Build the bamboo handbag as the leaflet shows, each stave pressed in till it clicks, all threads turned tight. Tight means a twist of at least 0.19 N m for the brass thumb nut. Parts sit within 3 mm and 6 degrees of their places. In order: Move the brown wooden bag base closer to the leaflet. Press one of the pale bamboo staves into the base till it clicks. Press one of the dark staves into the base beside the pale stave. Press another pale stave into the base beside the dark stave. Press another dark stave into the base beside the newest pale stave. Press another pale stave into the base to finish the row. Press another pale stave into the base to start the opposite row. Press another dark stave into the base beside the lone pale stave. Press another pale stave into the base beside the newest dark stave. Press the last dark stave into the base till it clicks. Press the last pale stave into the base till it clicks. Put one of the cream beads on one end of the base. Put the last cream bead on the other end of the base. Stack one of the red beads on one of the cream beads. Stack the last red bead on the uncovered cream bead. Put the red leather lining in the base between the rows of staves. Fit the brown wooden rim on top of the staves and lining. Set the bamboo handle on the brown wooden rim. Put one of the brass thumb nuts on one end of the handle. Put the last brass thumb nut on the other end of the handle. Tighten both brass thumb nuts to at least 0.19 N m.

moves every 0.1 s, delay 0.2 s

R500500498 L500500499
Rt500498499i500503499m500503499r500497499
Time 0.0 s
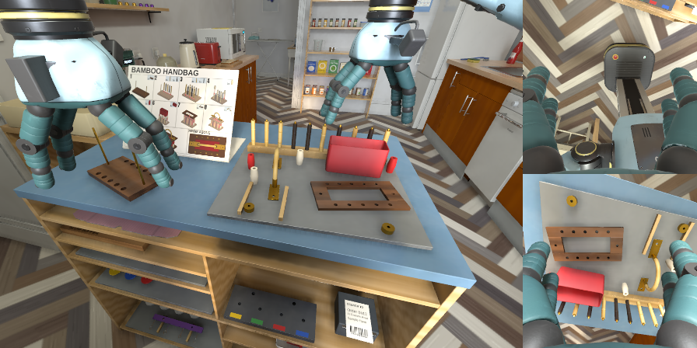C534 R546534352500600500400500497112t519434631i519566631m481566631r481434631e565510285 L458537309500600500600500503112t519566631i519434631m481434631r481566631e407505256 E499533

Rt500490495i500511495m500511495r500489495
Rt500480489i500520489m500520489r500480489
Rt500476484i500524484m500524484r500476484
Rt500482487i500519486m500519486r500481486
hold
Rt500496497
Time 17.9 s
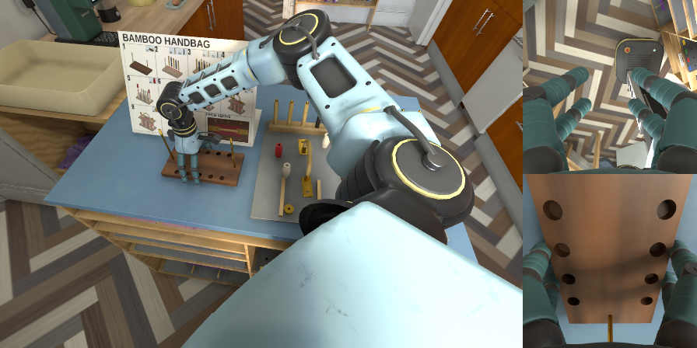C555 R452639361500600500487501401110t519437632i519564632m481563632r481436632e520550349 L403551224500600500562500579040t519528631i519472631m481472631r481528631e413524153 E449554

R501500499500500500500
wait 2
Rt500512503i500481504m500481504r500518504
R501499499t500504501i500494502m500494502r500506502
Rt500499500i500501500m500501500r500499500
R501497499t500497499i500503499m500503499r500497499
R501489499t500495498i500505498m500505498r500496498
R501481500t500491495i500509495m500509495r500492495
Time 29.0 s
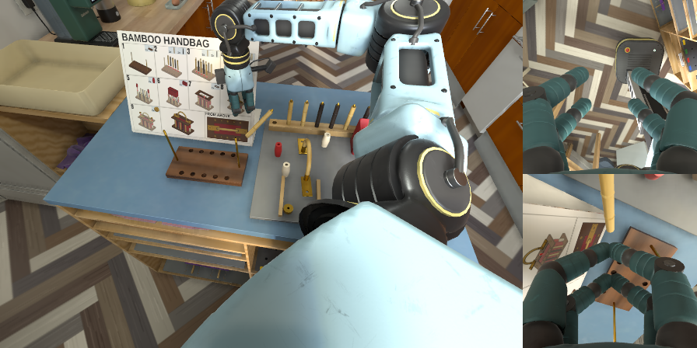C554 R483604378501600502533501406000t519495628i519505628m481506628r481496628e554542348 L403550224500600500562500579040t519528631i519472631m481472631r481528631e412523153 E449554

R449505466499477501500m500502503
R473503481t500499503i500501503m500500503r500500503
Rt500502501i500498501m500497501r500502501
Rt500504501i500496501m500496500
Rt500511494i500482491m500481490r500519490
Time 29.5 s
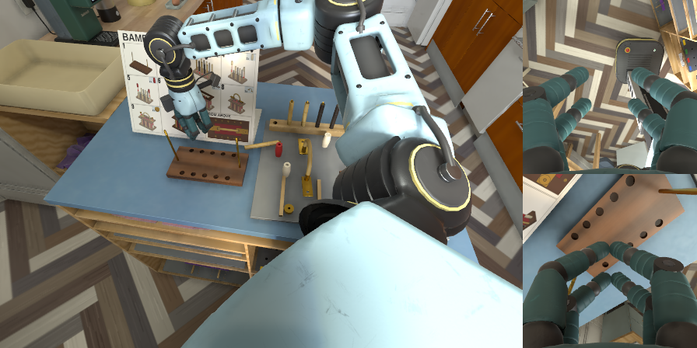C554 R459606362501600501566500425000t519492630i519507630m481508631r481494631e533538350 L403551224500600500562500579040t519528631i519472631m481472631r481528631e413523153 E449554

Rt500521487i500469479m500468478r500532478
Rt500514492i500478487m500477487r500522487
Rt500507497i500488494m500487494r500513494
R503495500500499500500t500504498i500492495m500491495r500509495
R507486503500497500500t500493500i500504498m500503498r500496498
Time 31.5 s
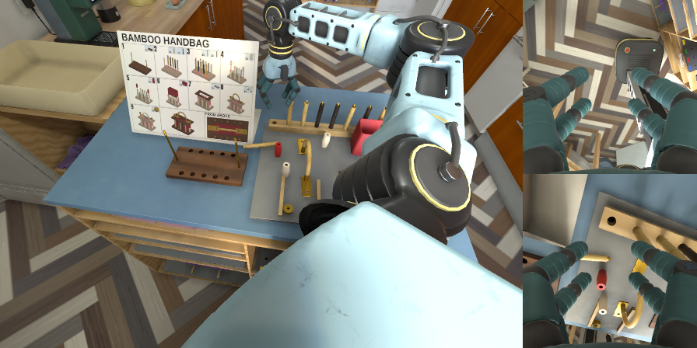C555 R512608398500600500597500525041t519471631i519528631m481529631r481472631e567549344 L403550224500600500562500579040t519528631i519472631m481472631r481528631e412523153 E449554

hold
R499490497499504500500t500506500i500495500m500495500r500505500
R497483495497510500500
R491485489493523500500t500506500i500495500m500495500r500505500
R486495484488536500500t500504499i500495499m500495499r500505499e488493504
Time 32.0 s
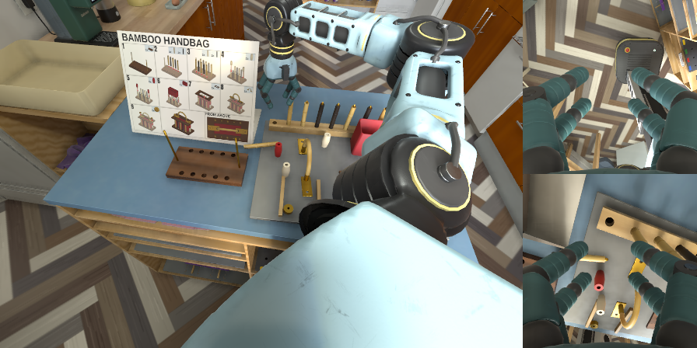C555 R512607398500600500597500525038t519473631i519527631m481528631r481472631e567549344 L403550224500600500562500579040t519528631i519472631m481472631r481528631e412523153 E449554

R483503480485546501500t500511496i500483495m500484495r500517495e489495505
R483506479484550503500t500499500i500499500m500499500r500501500e495498502
R483509478485551506500t500497501e505503498
R484512478486551508500
R485517477487551511500
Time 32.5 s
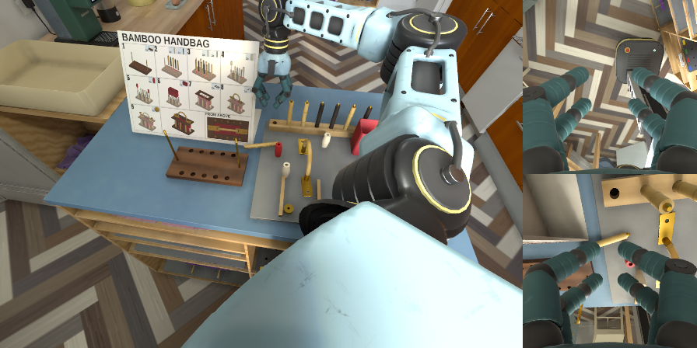C554 R507605391495599484596500473015t519483629i519515629m481515629r481485629e564547345 L403551224500600500562500579040t519528631i519472631m481472631r481528631e412523153 E449554

R485523478488550512500
R487533480491548514500
R489540482493544514500
R493538487496534511500
R497531492498522508500
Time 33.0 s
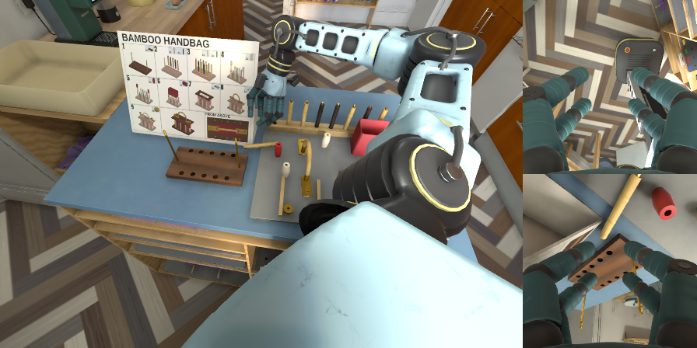C554 R499614382466592480550500414027t519478631i519521631m481522631r481478631e573552341 L403551224500600500562500579040t519528631i519472631m481472631r481528631e412523153 E449554

R500519496499511504500
hold
hold
hold
hold
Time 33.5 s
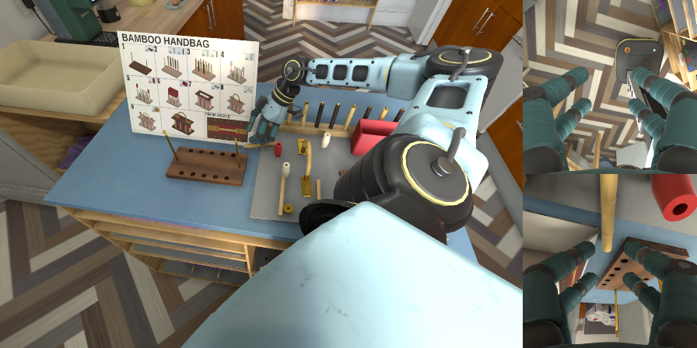C554 R497626379452587490519499402027t519478631i519521631m481522631r481478631e578555336 L403551224500600500562500579040t519528631i519472631m481472631r481528631e412523153 E449554

Rm500491500r500509500
hold
Rm500491500r500509500
hold
hold
hold
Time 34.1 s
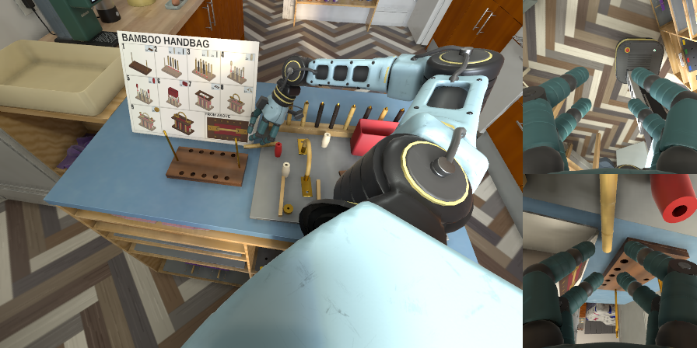C554 R497626379452587490519500402027t519478631i519521631m481514631r481486631e579555336 L403551224500600500562500579040t519528631i519472631m481472631r481528631e412523153 E449554

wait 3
R498506500501496500500
R497512500501493500500
R497518500500493500500
R499519499
R500517498
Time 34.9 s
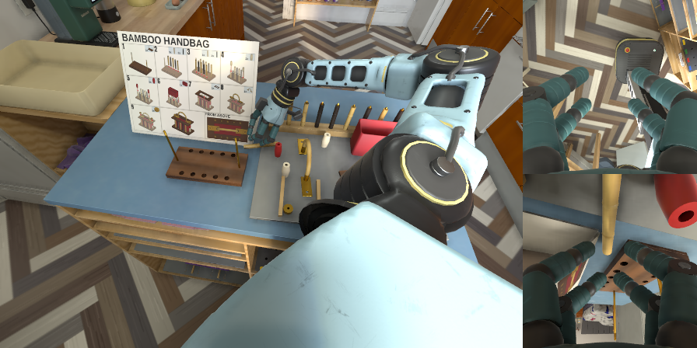C554 R496628379452587489523500403027t519478631i519521631m481511631r481489631e577555338 L403551224500600500562500579040t519528631i519472631m481472631r481528631e412523153 E449554

R500512498
hold
R501502499
hold
hold
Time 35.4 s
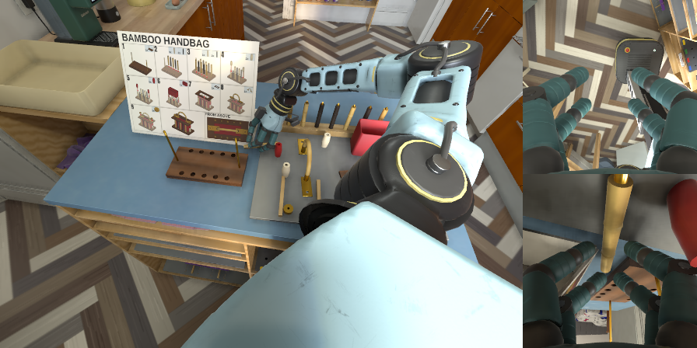C554 R496635379452587487526500404027t519478631i519521631m481511631r481489631e574554340 L403551224500600500562500579040t519528631i519472631m481472631r481528631e412523153 E449554

Rt500505500i500495500m500501500r500499500
Ri500491500
Rt500505500i500496500
R500501500501500501500t500505500i500495500
Rt500505500i500495500
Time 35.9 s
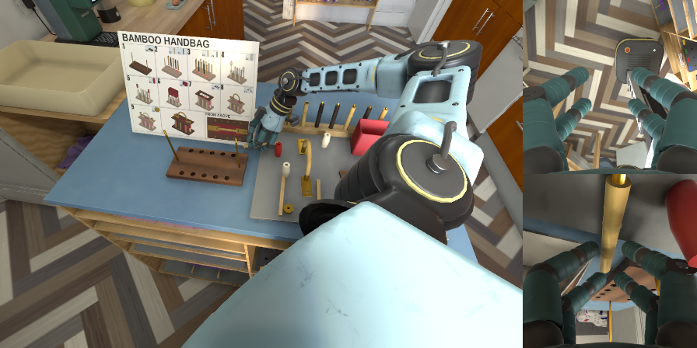C554 R496635379452587487526500403019t519483631i519518631m481512631r481488631e574554340 L403551224500600500562500579040t519528631i519472631m481472631r481528631e412523153 E449554

hold
Rt500501499i500498499m500498499r500502499
Rt500504498i500493497m500492497r500508497
Rt500507497i500488495m500487495r500513495
Rt500509497i500485495m500487495r500514495
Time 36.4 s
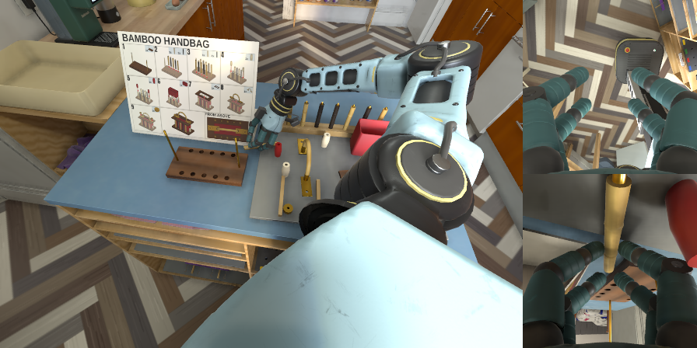C554 R496635379452587487526500403012t519488631i519516631m481511630r481489631e574554340 L403551224500600500562500579040t519528631i519472631m481472631r481528631e412523154 E449554

Ri500487495
hold
Rt500506497i500488496m500492496r500508496
Rt500505498i500491497m500494497r500506497
Rt500504499i500492498m500495498r500504498
Ri500493498m500496498
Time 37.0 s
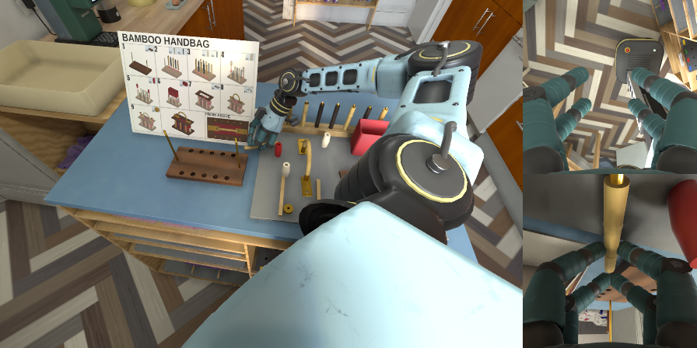C554 R496635379452587487526500403008t519489630i519514630m481506629r481495629e574554340 L403551224500600500562500579040t519528631i519472631m481472631r481528631e412523153 E449554

Rt500504499r500504498
R501497500t500503499i500494499m500497499r500503499
R501492500t500502499i500496499m500499500r500501499
R500485500t500501499i500497499r500500499
R500480499i500498499m500501500r500499500
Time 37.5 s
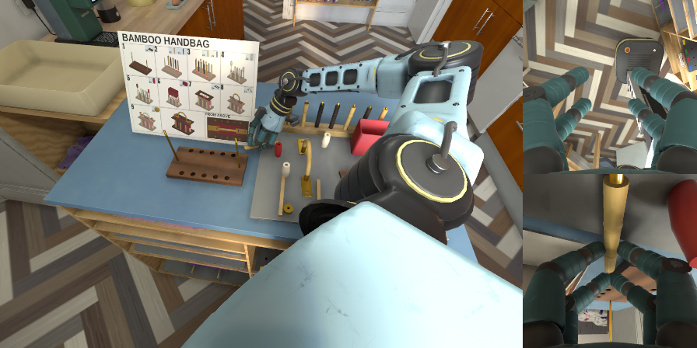C554 R496634379452587487526500403009t519489631i519514631m481507629r481494630e574554340 L403551224500600500562500579040t519528631i519472631m481472631r481528631e412523153 E449554

R500477498i500499499
R501478498i500497499m500499500r500501500
R500484499t500503499i500496498m500498499r500502499
Ri500495498m500497499r500503499
hold
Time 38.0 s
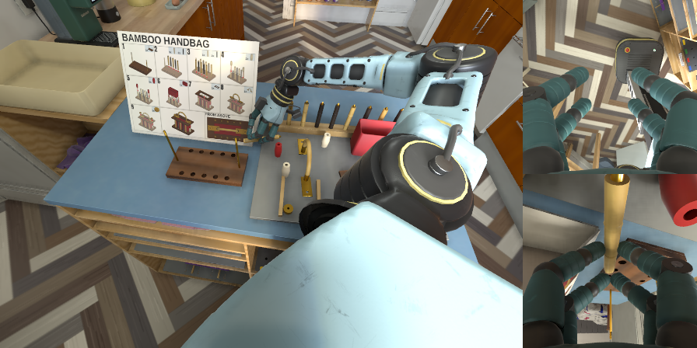C554 R496626379452587488526501403010t519488630i519515631m481508630r481493630e577555338 L403551224500600500562500579040t519528631i519472631m481472631r481528631e412523153 E449554

Ri500495499r500503499
hold
R501497498500500499500t500504499i500493498m500496498r500504498
R500486498500498497500t500505498i500492497m500494497r500506497
R497473497502495493500i500492497
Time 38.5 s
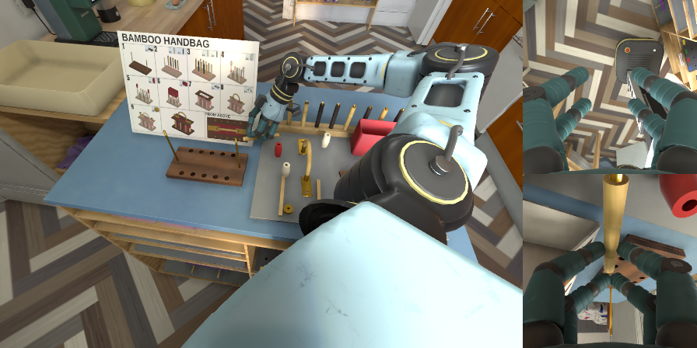C554 R496625379452587487526500403009t519489630i519514631m481507629r481494629e577554337 L403551224500600500562500579040t519528631i519472631m481472631r481528631e412523153 E449554

R487460492505489484500t500506498m500494498
R476456487509483475500t500507498i500489496m500492497r500508497
R465464481513479469500t500508497i500487495m500490496r500510496
R458480477516478467500t500509496i500485493m500488494r500512494
R453496473518477468500t500511495i500483492m500486493r500514493
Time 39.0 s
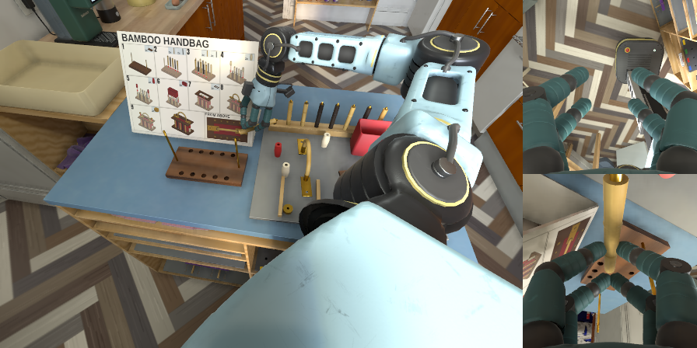C554 R491612376472595488540500408008t519490630i519513630m481506629r481494629e572552341 L403550224500600500562500579040t519528631i519472631m481472631r481528631e412523153 E449554

R451508471520477469500t500512494i500481491m500484491r500516491
R451514469523477471500t500510496i500483493m500486493r500514493
R451517469525477474500t500511495i500481491m500484491r500516491
R451518468526477476500t500512494i500480490e405493491
R451518468527477478500t500513494m500483490r500517490e404500480
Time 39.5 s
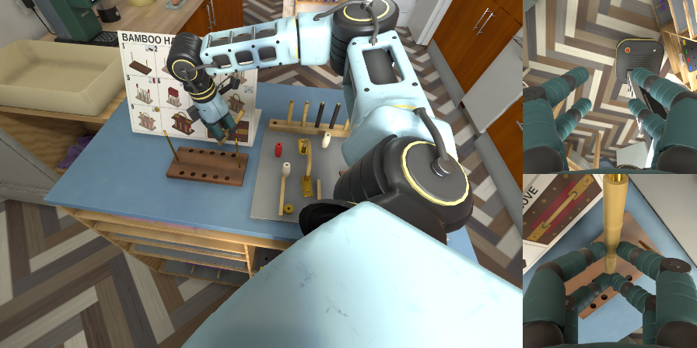C555 R472613365519597517569500427007t519490630i519513630m481506629r481495629e541544351 L403551224500600500562500579040t519528631i519472631m481472631r481528631e412523153 E449554

R452519469529478479500
R453519469531478482500
R455519470531478485500
R460518473528479488500
R472517480521485492500
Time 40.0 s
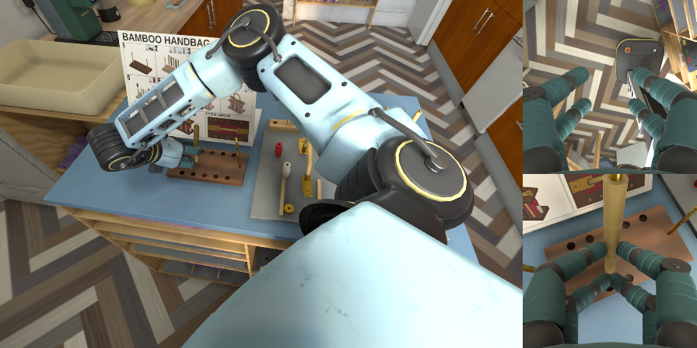C554 R452620353533569564589499454006t519490630i519513630m481506629r481495629e501545341 L403550224500600500562500579040t519528631i519472631m481472631r481528631e413523153 E449554

R484516488512491496500
R494511496505495499500
R500506500
R502502501500499500500t500508497i500486494m500489495r500511495
R502500500t500504499i500491497m500495498r500505498
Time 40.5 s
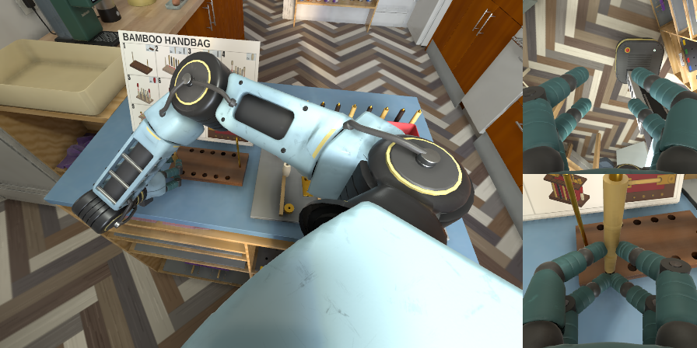C554 R441626347526548584596500470006t519490630i519513630m481506629r481495629e484554327 L403550224500600500562500579040t519528631i519472631m481472631r481528631e413523153 E449554

hold
Rt500505498r500506497
Ri500491497m500494497
R502500501
R503500502
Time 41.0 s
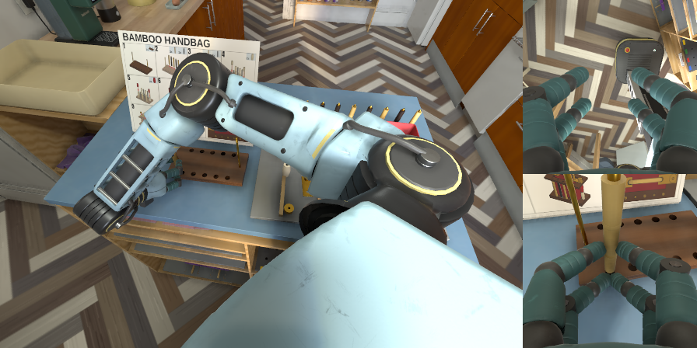C554 R441626347526548584596500471008t519489630i519513631m481506629r481494629e483554326 L403550224500600500562500579040t519528631i519472631m481472631r481528631e413523153 E449554

hold
hold
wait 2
R501502501500500499500
R501504501500500498500
R501506501499500498500
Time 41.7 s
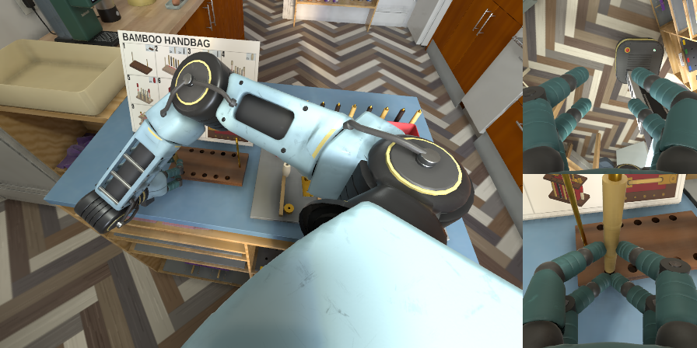C554 R442627347526548584596500471008t519489630i519513631m481506629r481494629e484554327 L403550224500600500562500579040t519528631i519472631m481472631r481528631e413523153 E449554

R501506501
R501507500
R502507500
R502506500
R502505501
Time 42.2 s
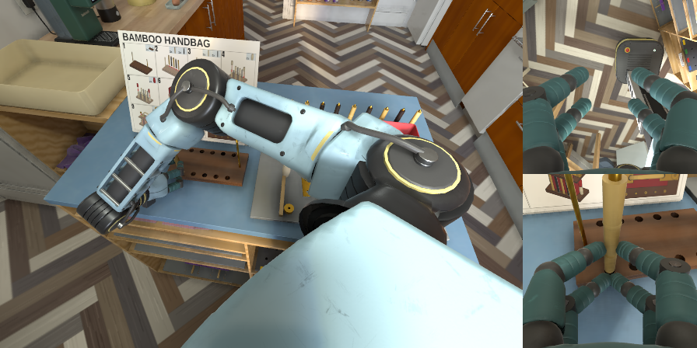C554 R441629347527548583596497471008t519489630i519513631m481506629r481494629e483556326 L403550224500600500562500579040t519528631i519472631m481472631r481528631e413523153 E449554

R501505500
R501504500
hold
hold
Rt500505498i500492497m500495498r500505498
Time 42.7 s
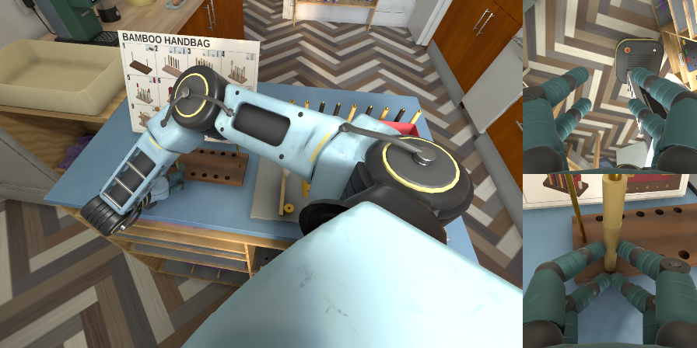C554 R441632347527548583596497471008t519489630i519513631m481506629r481494629e483558325 L403550224500600500562500579040t519528631i519472631m481472631r481528631e413523153 E449554

Rt500502499i500497499m500498499r500502499
Rt500499500i500501500m500501500r500499500
Rt500497500i500503500m500503500r500497500
Rt500495500i500505500m500505500r500495500
Rt500486500i500514500m500516501r500484501
R502499500i500510500m500515501r500484501
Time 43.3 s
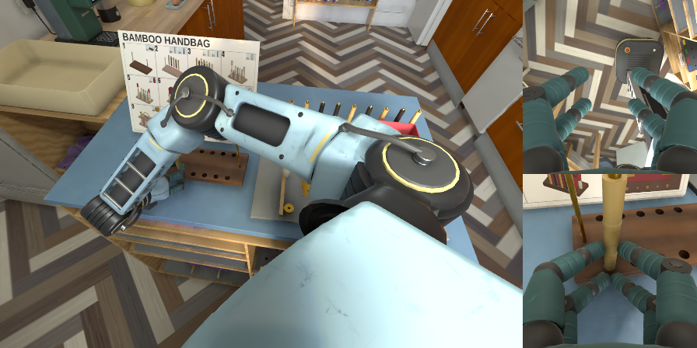C554 R441632347527548583596497471011t519488630i519515631m481508630r481493630e483558325 L403550224500600500562500579040t519528631i519472631m481472631r481528631e413523153 E449554

Rm500512501r500487501
Rr500490501
Rt500499501m500503500r500492501
Rm500502500r500493501
Rr500494500
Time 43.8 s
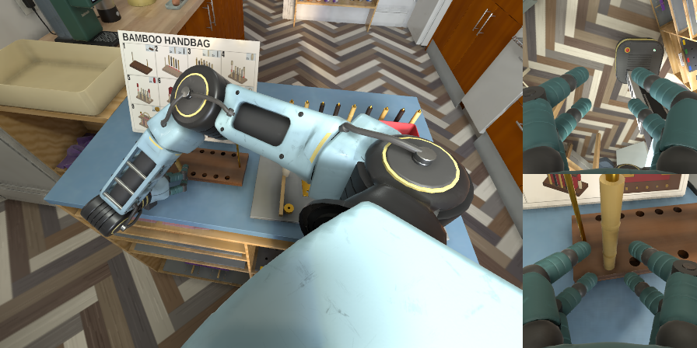C554 R442632347527549583596497471036t519474630i519526631m481524631r481477630e483558325 L403550224500600500562500579040t519528631i519472631m481472631r481528631e413523153 E449554

Rr500495501
hold
R501499500r500498501
R500493498499500501500
R499486494498501503500r500500501
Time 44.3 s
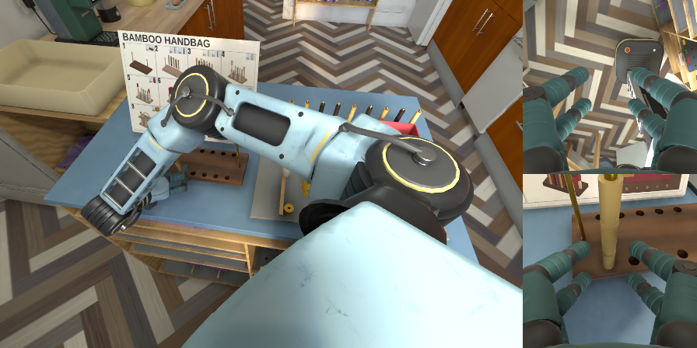C554 R442632347527549583596497471036t519474631i519526631m481526631r481471631e483558325 L403550224500600500562500579040t519528631i519472631m481472631r481528631e413523153 E449554

R498476491493502506500r500503499
R497467490487504507500
R498460494478506509500r500503499
R499455497470507511500
R500455502463508515500
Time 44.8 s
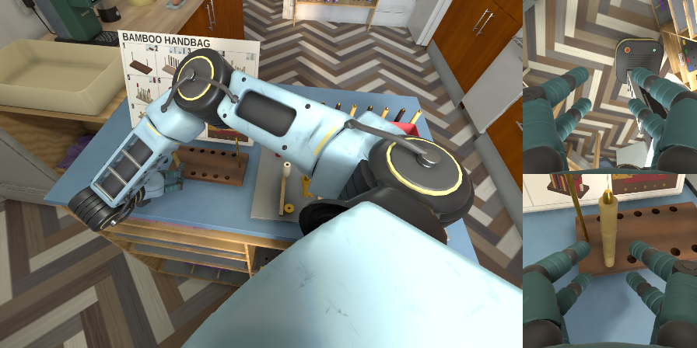C554 R441625345525556579595500469036t519474631i519526631m481526631r481472631e485552328 L403550224500600500562500579040t519528631i519472631m481472631r481528631e413523153 E449554

R501457506459509518500
R502466510459510519500
R503476512461510519500
R505489512468508517500
R506499511475506515500
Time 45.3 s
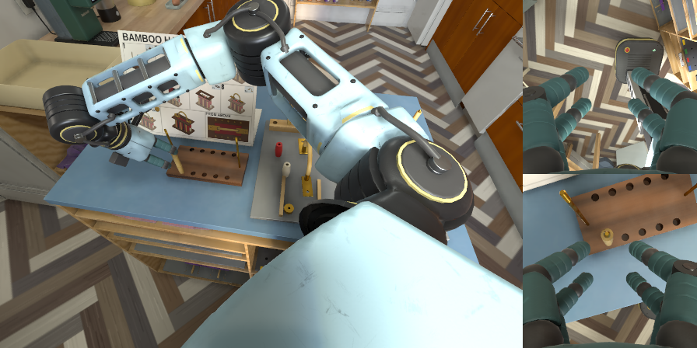C554 R440609344518589542591500459036t519474631i519526631m481526631r481473631e504542342 L403550224500600500562500579040t519528631i519472631m481472631r481528631e413523153 E449554

R505504508484504510500
hold
hold
hold
hold
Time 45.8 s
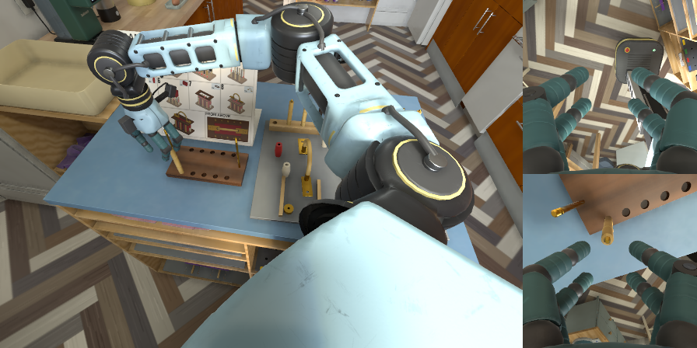C555 R440606347500600501587500451036t519474631i519526631m481526631r481473631e517546348 L403550224500600500562500579040t519528631i519472631m481472631r481528631e412523153 E449554

hold
hold
R501500499
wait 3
R501510500t500510499i500491500m500491500r500509500
R501519501499500500500t500513499i500488500m500488500r500512500
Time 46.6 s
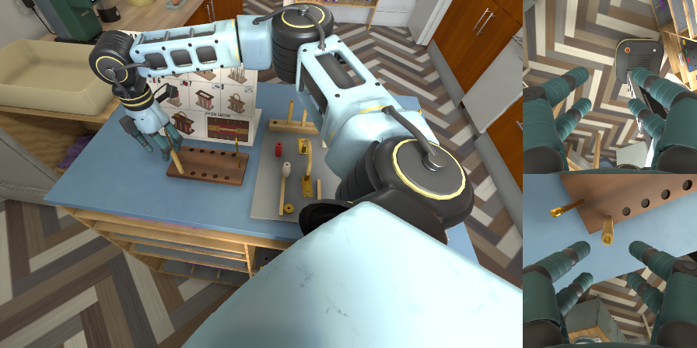C554 R440607347500600500587500450036t519474631i519526631m481526631r481473631e517546348 L403550224500600500562500579040t519528631i519472631m481472631r481528631e412523153 E449554

R501523501t500513500i500488500m500488500r500512500
R501520501t500505500i500495500m500495500r500507500
R501512500t500504500i500495500m500495500r500505500
Rt500501499i500498499m500498499r500501499
Rt500505499i500493498m500493498r500506498
